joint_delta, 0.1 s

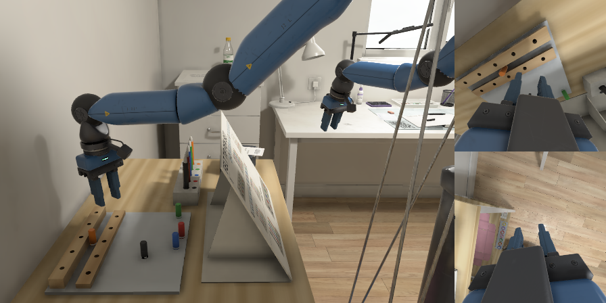R joints -28 40 47 -4 -69 3, 657 81 937, 30 10 -95, 43 -90 5, 34. L joints 82 37 48 1 -90 -31, 158 755 901, 1 -8 -100, 78 -63 6, 36. Torso joints 789. Base. Camera -696 461 1345, 94 0 -35, 0 -100 1

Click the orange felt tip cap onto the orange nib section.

L526501490493526630500 B500500500
